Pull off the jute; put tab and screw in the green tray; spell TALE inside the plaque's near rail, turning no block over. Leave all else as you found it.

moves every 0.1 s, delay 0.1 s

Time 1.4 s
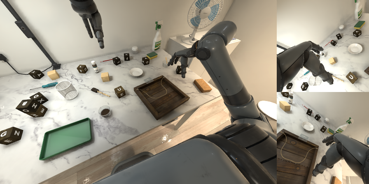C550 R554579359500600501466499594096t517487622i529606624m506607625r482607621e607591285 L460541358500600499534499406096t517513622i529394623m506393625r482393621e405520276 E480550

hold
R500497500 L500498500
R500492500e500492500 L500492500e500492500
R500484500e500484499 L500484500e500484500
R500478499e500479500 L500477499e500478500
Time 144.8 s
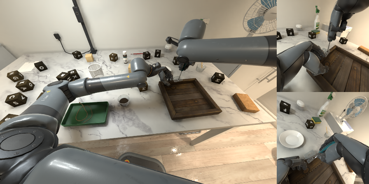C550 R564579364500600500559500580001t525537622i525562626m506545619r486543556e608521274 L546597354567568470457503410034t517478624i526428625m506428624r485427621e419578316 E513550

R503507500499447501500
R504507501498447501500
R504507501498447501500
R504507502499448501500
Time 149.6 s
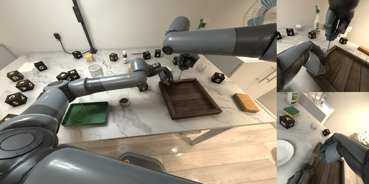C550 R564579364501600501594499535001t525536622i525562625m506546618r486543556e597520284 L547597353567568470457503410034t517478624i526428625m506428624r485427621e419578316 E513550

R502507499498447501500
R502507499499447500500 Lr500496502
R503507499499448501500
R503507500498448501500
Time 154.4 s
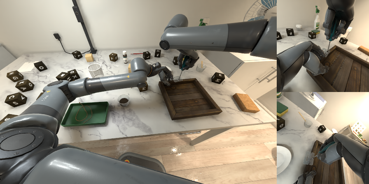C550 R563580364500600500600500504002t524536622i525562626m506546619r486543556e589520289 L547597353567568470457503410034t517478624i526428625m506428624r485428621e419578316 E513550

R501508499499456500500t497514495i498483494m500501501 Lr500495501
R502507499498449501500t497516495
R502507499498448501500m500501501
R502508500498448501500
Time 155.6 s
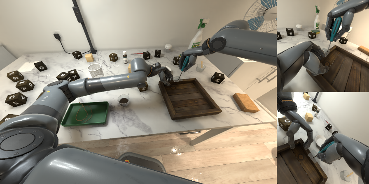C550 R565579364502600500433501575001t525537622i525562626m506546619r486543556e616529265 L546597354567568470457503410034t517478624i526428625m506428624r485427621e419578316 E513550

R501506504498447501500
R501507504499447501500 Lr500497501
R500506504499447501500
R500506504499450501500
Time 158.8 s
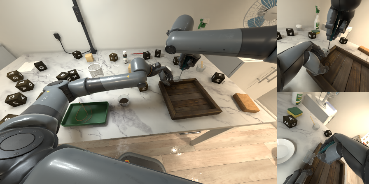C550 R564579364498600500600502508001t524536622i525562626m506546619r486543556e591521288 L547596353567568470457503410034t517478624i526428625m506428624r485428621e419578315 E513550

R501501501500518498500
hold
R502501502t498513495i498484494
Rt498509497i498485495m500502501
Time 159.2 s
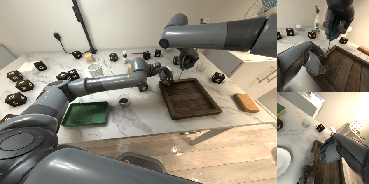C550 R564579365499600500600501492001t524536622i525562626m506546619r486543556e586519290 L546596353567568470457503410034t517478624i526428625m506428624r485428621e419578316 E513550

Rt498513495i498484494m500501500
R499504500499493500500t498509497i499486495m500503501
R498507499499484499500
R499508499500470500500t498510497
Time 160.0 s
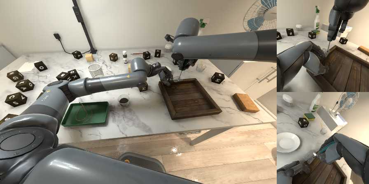C550 R564579364500600500574500568001t525536622i525562625m506545618r486543556e603519277 L546596354567568470457503410034t517478624i526428625m506428624r485427621e419578316 E513550

R502507500499448501500
R503507500499448501500
R503507500499447501500
R504507501499447501500
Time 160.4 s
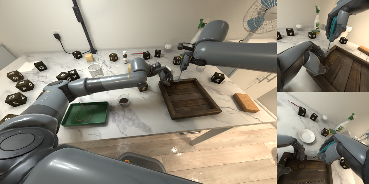C550 R564579363501600500504500600001t525536622i525562625m506545618r486543556e615524264 L546596354567568470457503410034t517478624i526428625m506428624r485427621e419578316 E513550

R504506502499448501500
R504506503499449501500 Lr500497501
R503506504499448501500
R502506504498448501500
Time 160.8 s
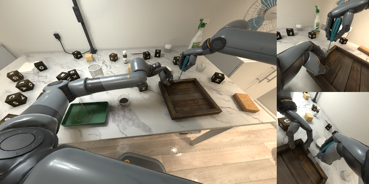C550 R565579364502600500441501581001t525536622i525562625m506545618r486543556e617527263 L546596354567568470457503410034t517478624i526428625m506428624r485427621e419578316 E513550

R501505504498447502500
R501505504499447502500
R500505504499447501500
R499506504499449501500
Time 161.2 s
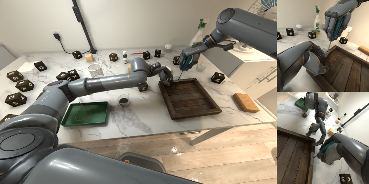C550 R566579364501600500400501507001t525536622i525562625m506545618r486543556e607537281 L546597354566569470457503410034t517478624i526428625m506428624r485428621e419578316 E513550

R498506503499459501500
R499505503499470500500
R499505502499484500500
hold
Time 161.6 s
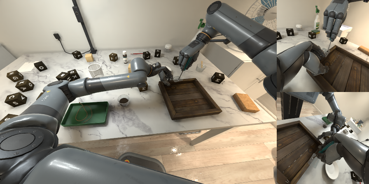C550 R566579365501600499407500462001t525536622i525562625m506545618r486543556e595540292 L547596353567568470457503410034t517478624i526428625m506428624r485428621e419578316 E513550

hold
R502504503500507501500
R504502503500517501500e518497487
R504503502500533501500e533494473
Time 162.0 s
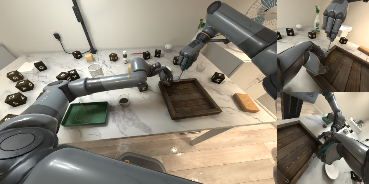C550 R566579365501600500404501473001t525536622i525562625m506545619r486543556e598539289 L547597353567568470457503410034t517478624i526428625m506428624r485428621e419578316 E513550

R503503500500547501500 Lr500497502
R502503499500553501500
R500503499500554500500
R499503499501551500500e522481461
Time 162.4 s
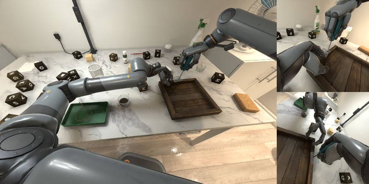C550 R567579365500600499407501537001t524536622i525562625m506546619r486543556e611537277 L546597354567569470457503410034t517478624i526428625m506428624r485428621e419578316 E513550

R499503500501547500500e512475468
R499504500501545501500
R499504501500544500500
R499504501500545500500
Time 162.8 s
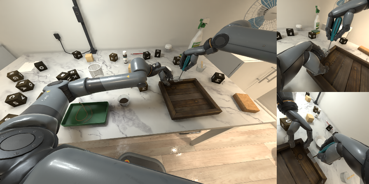C550 R566579364500600499460501592001t524536622i525562625m506546619r486543556e617526262 L546596354567568470457503410034t517478624i526428625m506428624r485428621e419578316 E513550

R498504502500546500500
R499504501500549499500e490491512
R499503502500552498500e483490522 Lr500496501
R499503503500554498500
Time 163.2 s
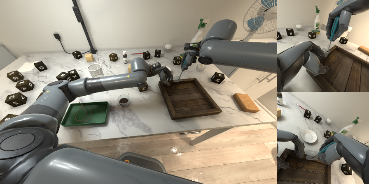C550 R565579364499600499531501595001t524536622i525562625m506546619r486543556e613523267 L546596354567569470457503410034t517478624i526428625m506428624r485428621e419578316 E513550

R499503504500555499500e470493536
R499502504500555499500e464492537
R500502504500554498500e459492536
R500502504500553498500e458497534
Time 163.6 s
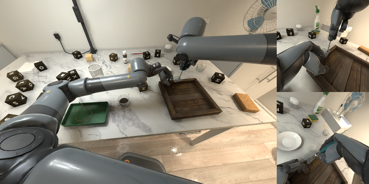C550 R564579364498600500590502543001t524536622i525562625m506545619r486543556e599520281 L546597354567568470457503410034t517478624i526428625m506428624r485428621e419578316 E513550

R500501503499545498500e463500527
R501501503499533498500e469496518
R501501502500519498500
hold
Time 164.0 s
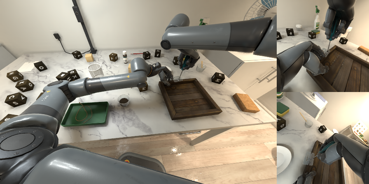C550 R564579365499600500600501496001t525536622i525562625m506545619r486543556e588519289 L547597353567568470457503410034t517478624i526428625m506428624r485428621e419578315 E513550

hold
hold
R501502502500499500500
R499504501500493499500
R497506499499484499500
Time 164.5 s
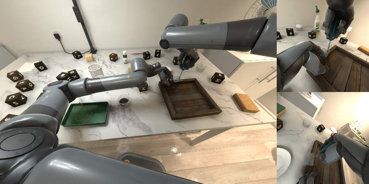C550 R564580365499600500600501495001t525536622i525562625m506545618r486543556e587519289 L547597353567568470457503410034t517478624i526428625m506428624r485428621e419578315 E513550

R497506499499469499500
R499506499499456500500
R501505499499449501500
R502506499499447501500
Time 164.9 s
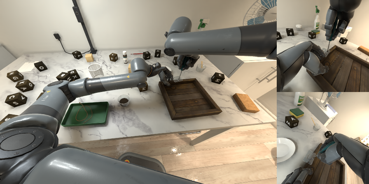C550 R563580364500600500590499544001t525536622i525562625m506545618r486543556e599518280 L547597354567568470457503410034t517478624i526428625m506428624r485427621e419578316 E513550

R502506499499447501500
R502506499498447501500
R502506500498448501500
R502506501499448501500
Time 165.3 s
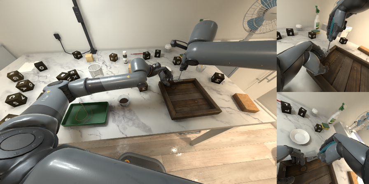C550 R564579364500600499533500594001t525536622i525562625m506545618r486543556e613522267 L546597354567568470457503410034t517478624i526428625m506428624r485427621e419578316 E513550

R503506501499447501500
R504506501499448501500t496515495i498483494 Lr500497502
R504505502500448501500
R503505503500448501500
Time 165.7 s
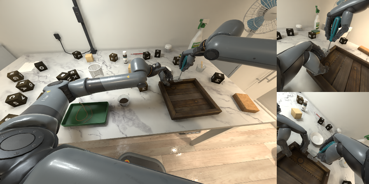C550 R565579363501600499458501591001t525536622i525562625m506545618r486543556e617526263 L546597354567568470457503410034t517478624i526428625m506428624r485427621e419578316 E513550

R502505504499447501500
R501505504499447501500 Lr500497501
R500505504499447501500
R499505505499447501500
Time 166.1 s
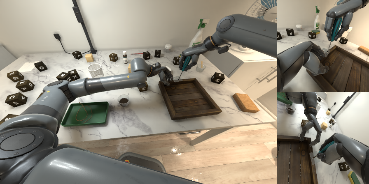C550 R566579364501600500410501543001t525536622i525562626m506545618r486543556e613533272 L546597354567569470457503410034t517478624i526428625m506428624r485428621e419578316 E513550

R499505505499449501500
R498505503499459501500
R498505503499470501500
R499505502499484500500
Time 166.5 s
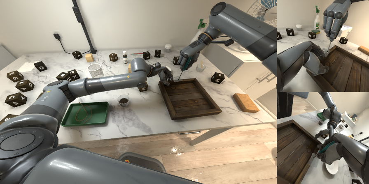C550 R565579365500600500405500469001t525536622i525562626m506545618r486543556e596540291 L546597354567569470457503410034t517478624i526428625m506428624r485428621e419578316 E513550

hold
R499505502
hold
R500505502500501501500
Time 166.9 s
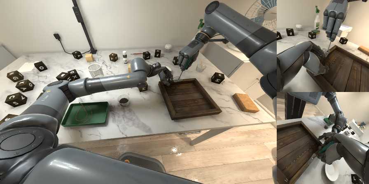C550 R565579365501600500408501461001t525536622i525562626m506545618r486543556e594540292 L546597354567569470457503410034t517478624i526428625m506428624r485428621e419578316 E513550

R503503503500508502500
R505502503500518502500
R504502502500534501500e534496471
R502502500500548501500e543490458
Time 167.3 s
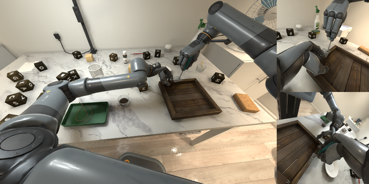C550 R566579365500600500402500481001t524536622i525562626m506546619r486543556e602539285 L546597353567568470457503410034t517478624i526428625m506428624r485428621e419578315 E513550

R501503498500554501500
R501503499500554501500
R499503500500550501500e520480462
R499503500500547500500 Lr500496501
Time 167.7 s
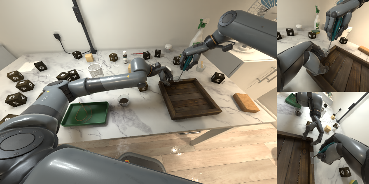C550 R567579364500600499417500556002t524536622i525562626m506546619r486543556e615532268 L546597354567568470457503410034t517478624i526428625m506428624r485428621e419578316 E513550

R499503500500545500500e505478478
R499503500501544500500
R499503501501544499500
R498503502500547499500
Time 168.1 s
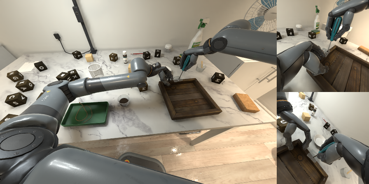C550 R566579364499600499469500595002t524536622i525562626m506546619r486543556e617525262 L546597354567568470457503410034t517478624i526428625m506428624r485427621e419578316 E513550

R498503502500549499500
R498503502500552499500e483492523
R499502503500554499500
R499502504500555498500e469491536
